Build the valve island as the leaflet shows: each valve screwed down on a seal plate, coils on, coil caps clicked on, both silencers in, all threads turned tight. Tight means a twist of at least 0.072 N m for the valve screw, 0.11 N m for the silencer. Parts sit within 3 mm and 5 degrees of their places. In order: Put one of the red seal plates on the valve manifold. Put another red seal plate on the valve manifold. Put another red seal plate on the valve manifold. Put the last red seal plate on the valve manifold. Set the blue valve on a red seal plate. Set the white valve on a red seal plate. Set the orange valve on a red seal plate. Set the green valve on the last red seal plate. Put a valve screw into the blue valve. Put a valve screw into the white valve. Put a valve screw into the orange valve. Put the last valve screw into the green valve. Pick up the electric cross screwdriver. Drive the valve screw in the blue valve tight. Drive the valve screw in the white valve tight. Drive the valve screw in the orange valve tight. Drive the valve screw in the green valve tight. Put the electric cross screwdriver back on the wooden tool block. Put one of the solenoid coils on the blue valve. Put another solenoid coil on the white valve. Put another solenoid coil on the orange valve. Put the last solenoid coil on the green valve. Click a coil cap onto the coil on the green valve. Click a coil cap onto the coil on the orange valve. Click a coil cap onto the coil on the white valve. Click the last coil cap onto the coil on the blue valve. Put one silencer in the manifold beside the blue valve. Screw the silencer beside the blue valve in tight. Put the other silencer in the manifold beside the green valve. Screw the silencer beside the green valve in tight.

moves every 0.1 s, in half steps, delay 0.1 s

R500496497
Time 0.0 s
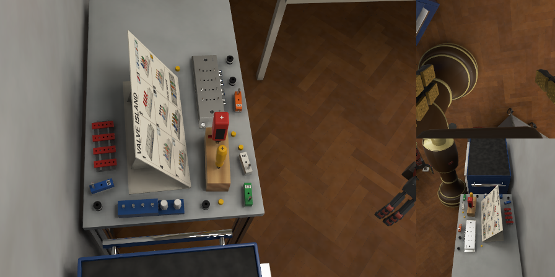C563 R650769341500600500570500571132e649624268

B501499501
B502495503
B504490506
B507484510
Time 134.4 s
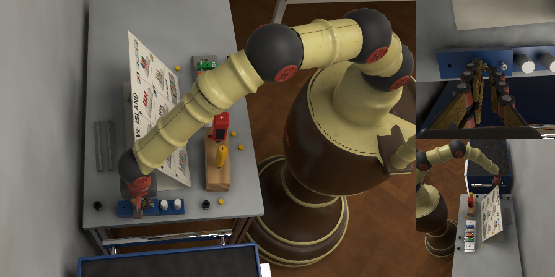C563 R478802348500600500600500508008e549662377

R504392502
R501382502
R501384502
R501384502
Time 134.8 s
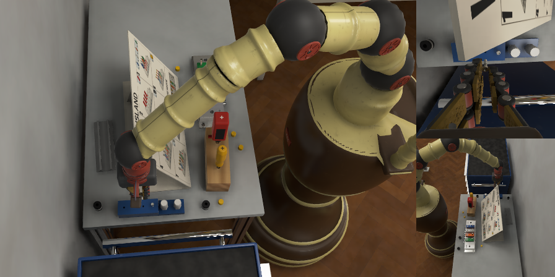C563 R478780348499600500600501508008e556649380

R503384503
R508386509500496500500
R518394522500492500500
R538414546500482497500
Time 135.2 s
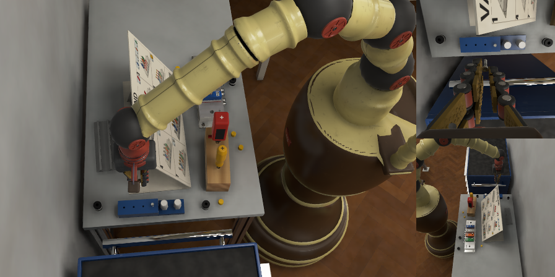C563 R480754349499600500599501511008e567635385

R559438568500470497500
R569462583502464499500
R571474587502462499500
R570486588502462499500
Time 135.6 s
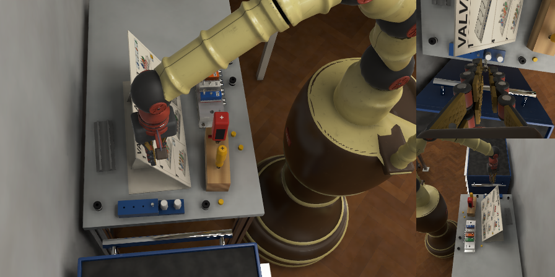C563 R491745363499600500595501532008e577626393

R566494590502462499500
R563500593502460499500
R562502594500460497500
R557506595502462499500
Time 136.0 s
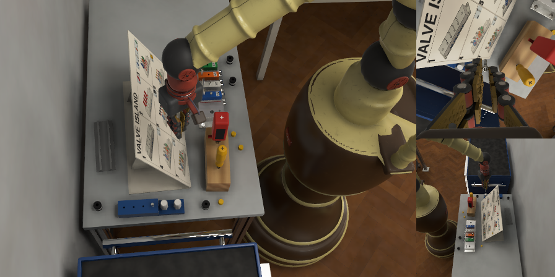C563 R506745385499600499580501560008e592617404

R553510596502462499500
R550514599502462499500
R544516601502462499500
R540522602503460500500
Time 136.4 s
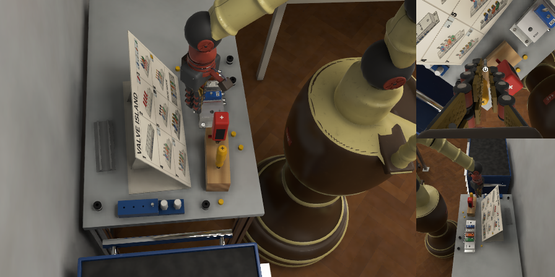C563 R516748405499600499560501580008e600615411

R537526604503460500500
R531528607503462500500
R528532606503462500500
R525538606503462497500
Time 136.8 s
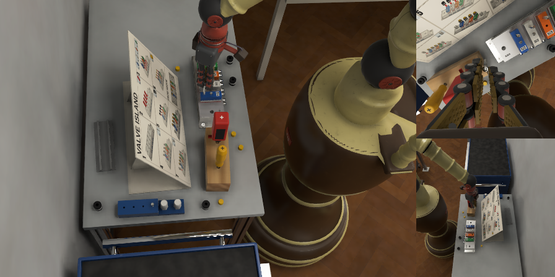C563 R523754427499600499535502594008e601615418

R522542606504464499500
R518546604503466500500
R516552598503466500500
R514562592503468500500
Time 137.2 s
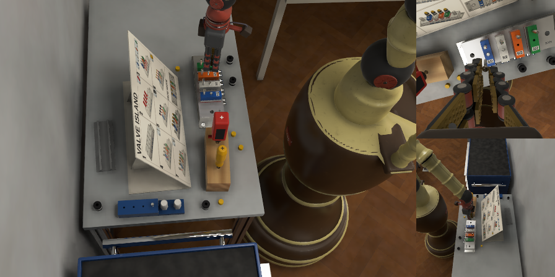C563 R526763446500600499513501599008e597618424

R510570585503470500500
R509580568503476500500
R507582549504484502500
R506568526504492502500
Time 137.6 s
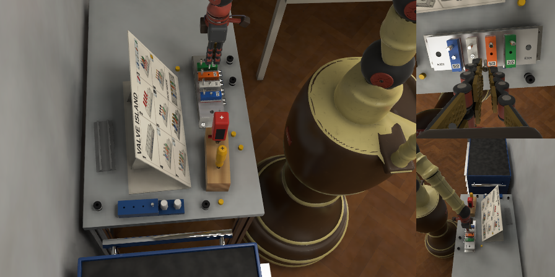C563 R528781463500600499492501600008e585628437

R504544507
R502520499
hold
R502498499
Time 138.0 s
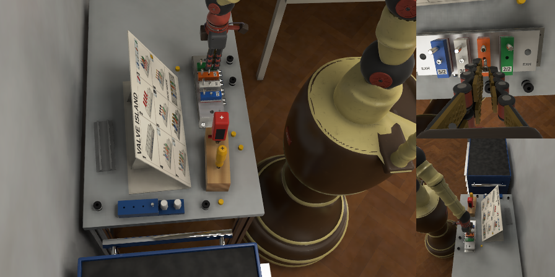C563 R528788464500600500491500600008e581631439

hold
hold
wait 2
R502496496
hold
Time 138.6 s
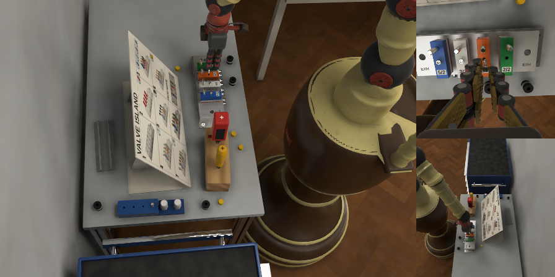C563 R529788465500600500491500600008e581631439

hold
hold
R503502497
R502508496
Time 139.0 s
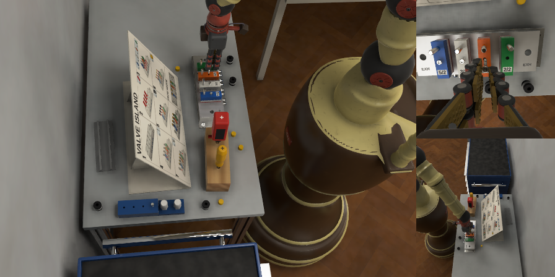C563 R528788464500600500491500600008e581631439

R502510496
R502510499
R502506499
R503500497
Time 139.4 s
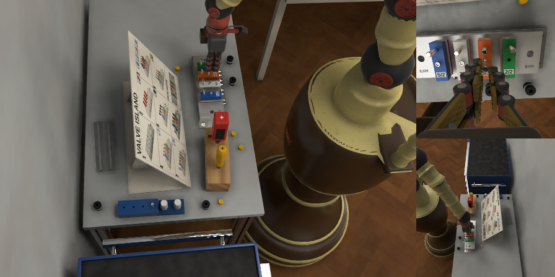C563 R528791464500600500491500600008e579633440

hold
hold
R502520499
R502542499
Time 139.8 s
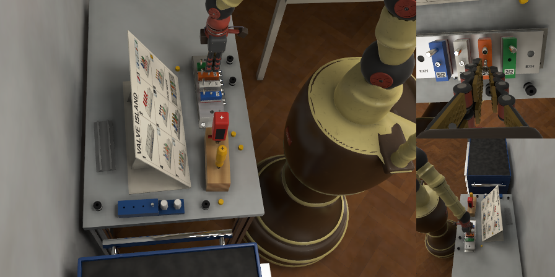C563 R528792464499600500491500600008e579634440

R502540499
R500520500
R503506497
hold
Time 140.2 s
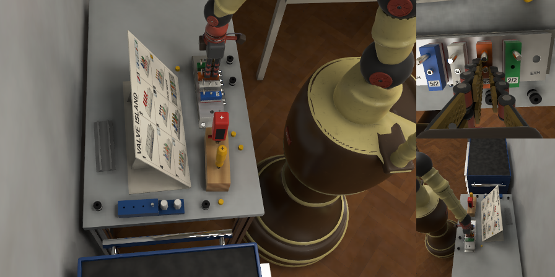C563 R528799464500600500491500600009e575638442

hold
R503498497499500498507
hold
hold
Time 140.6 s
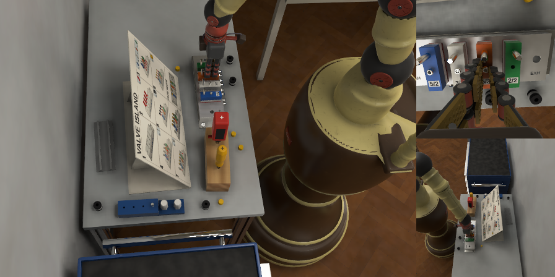C563 R528799464500600500491500600008e575638442

hold
hold
hold
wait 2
R503476500
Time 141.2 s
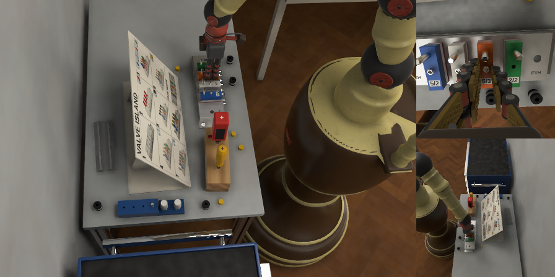C563 R528799464500600500491501600016e575638442

R503452497
R503422495501500502500
R505404488500502500500
R505394475500508500500
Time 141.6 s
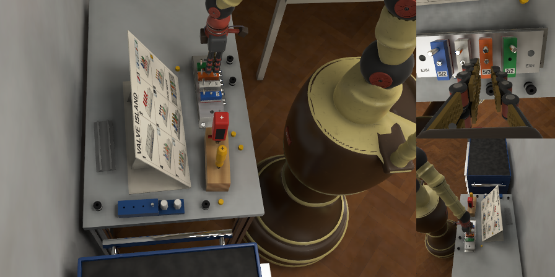C563 R529787463499600500491500600016e580632439

R508398460500512500500
R513408440499518498500
R514418426499522498500
R517430414499526498500
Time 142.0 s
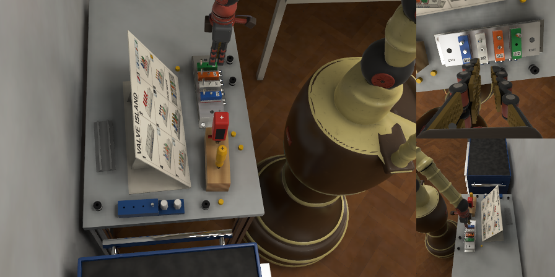C563 R531765452499600500503500600016e598618427

R518442405499530498500
R516456399499534498500
R512464395497534500500
R508472393497536500500
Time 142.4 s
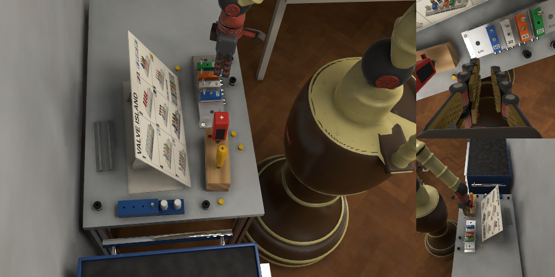C563 R534756434499600501524499597016e607614420

R505478392496538498500
R495486393496538498500
R489492395497538500500
R480498397497538500500
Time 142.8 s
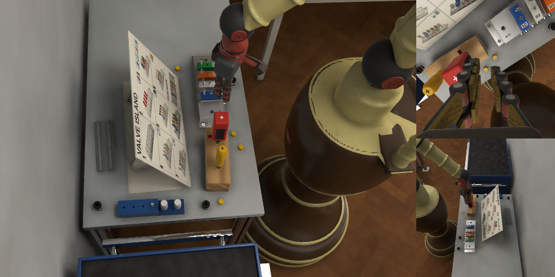C563 R534752411500600501549499587016e611612413

R473500401496538501500
R464506406496538501500
R456508409497538500500
R448512411497538500500
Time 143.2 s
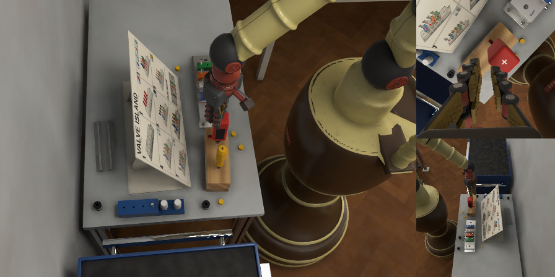C563 R526753388500600502574499568016e602615405

R440516415496538501500
R434520420496538501500
R429522423497536503500
R425526424498536501500
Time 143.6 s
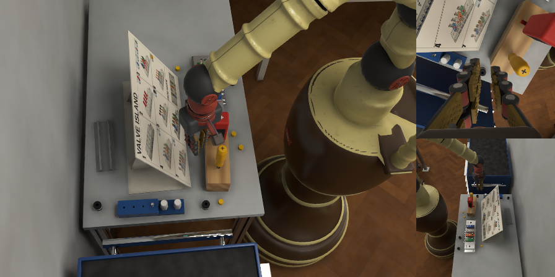C563 R514757372501600501588499548016e591619399

R423528429498536501500
R421532433497534503500
R422536437497532503500
R425546443497530503500
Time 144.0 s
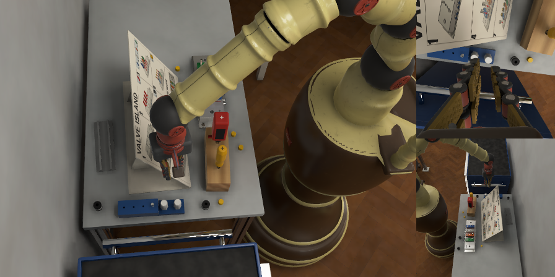C563 R497764357501600501597499525016e576629390

R432558449498528501500
R459582469498518501500
R484598487
R500604500498502504500
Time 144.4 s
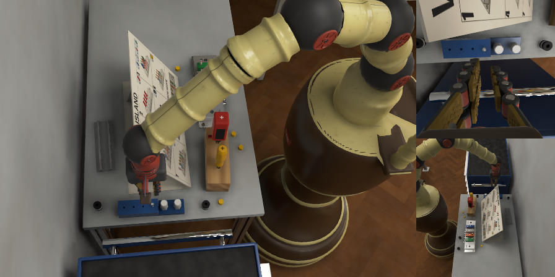C563 R485779348502600501600498509016e562643382

R504598502
R504582502
R501558502
R501528502
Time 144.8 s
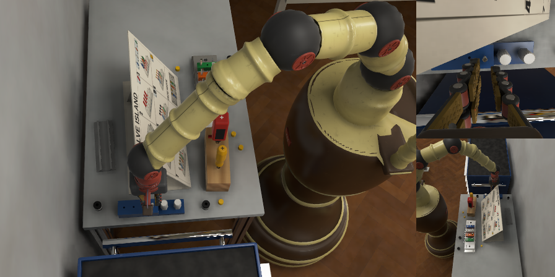C563 R485799347501600500600499508016e554656378

hold
R504496502
hold
hold
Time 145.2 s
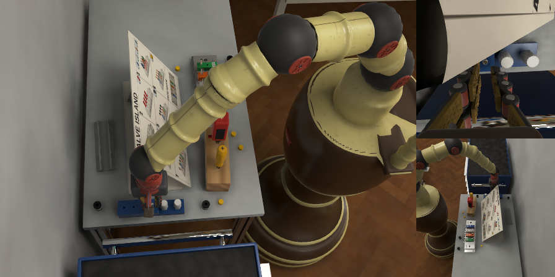C563 R485800348500600500600500508016e554656378

hold
R500496503
R499496506
hold
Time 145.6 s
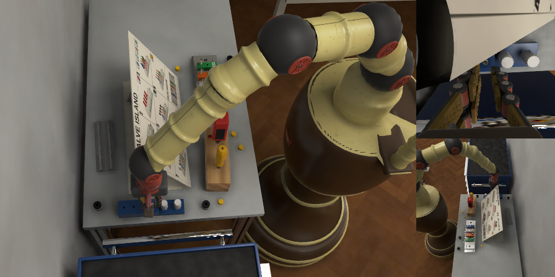C563 R485800348500600500600500508016e554656378

hold
hold
R503512503
R503528503
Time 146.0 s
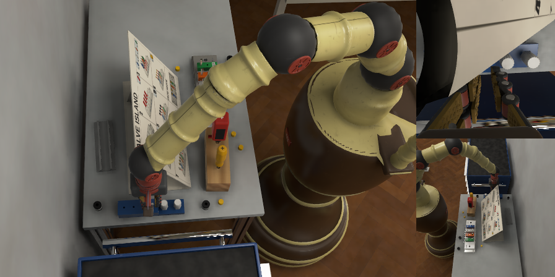C563 R485801348500600500600500508016e553657378

R503528503
R501516502
hold
hold
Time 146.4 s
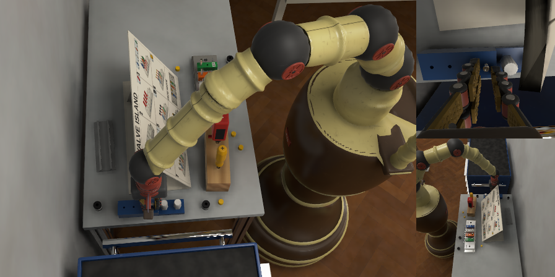C563 R485806348500600500600500508016e552660377

hold
R503496503500500500492
hold
hold
hold
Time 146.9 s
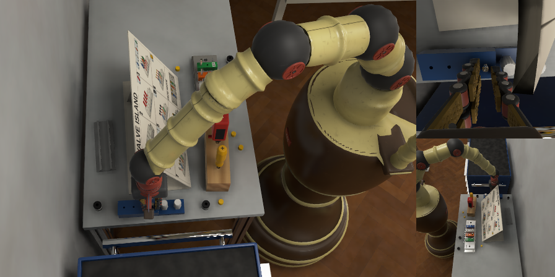C563 R485806348500600500600500508015e552660377

hold
hold
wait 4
R504496502
hold
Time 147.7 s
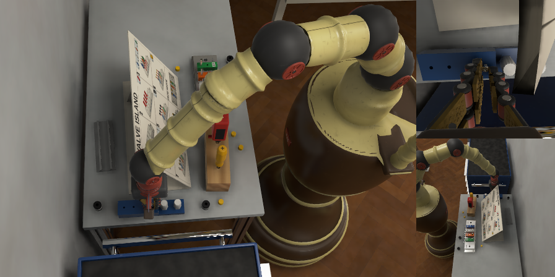C563 R485806348500600500600500508008e552660377

hold
hold
R503472503
R503444503
R501412502
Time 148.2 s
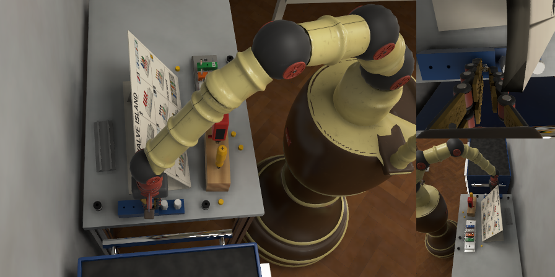C563 R485803348500600500600500508008e554656378

R503398503
R501388502
R503388503
R503388503
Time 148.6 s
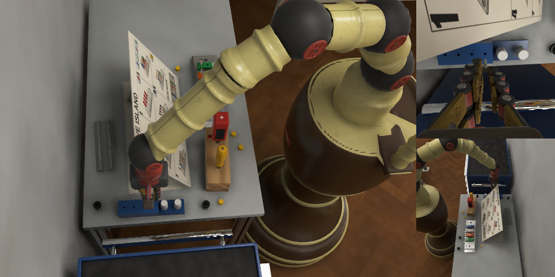C563 R486782348500600500600500508008e562644382

R506390508500496500500
R519396526502490499500
R531404544502484499500
R545424564500476497500
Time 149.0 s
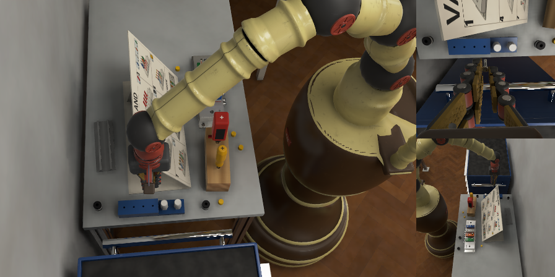C563 R487762350499600500599501512008e569635385

R554442578499470498500
R558462587502466499500
R559474591502464499500
R558486592502464499500
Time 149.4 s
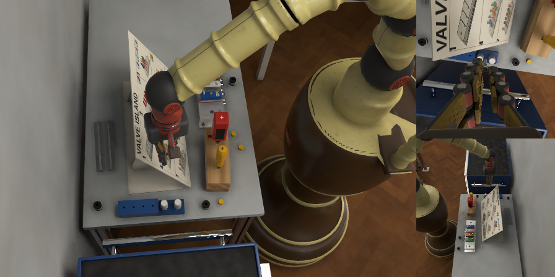C563 R499749368499600500594501535008e585621398

R556494596502464499500
R554502598502464499500
R551506600502462499500
R550512601502462499500
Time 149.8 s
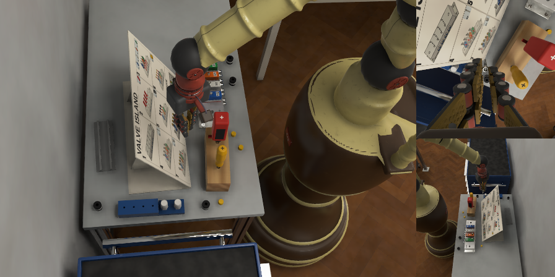C563 R509748385499600499583501556008e593617404

R545516602502462499500
R538518603502464499500
R534522604504464499500
R532526605504464499500
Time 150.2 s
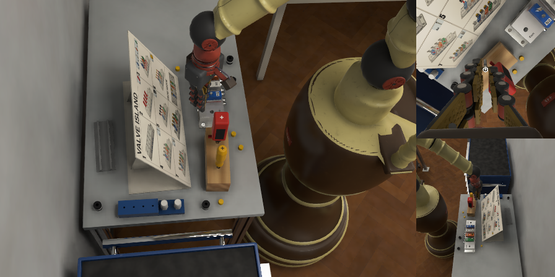C563 R518752406500600498565501576008e599616412

R529528605503464500500
R524530605503464500500
R521534604503464500500
R518536604502464499500
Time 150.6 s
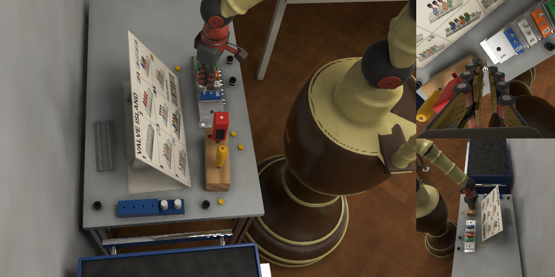C563 R524759431500600499539501592008e599617420

R515538604503466500500
R511542602503466500500
R510546600503466500500
R509550599503468500500
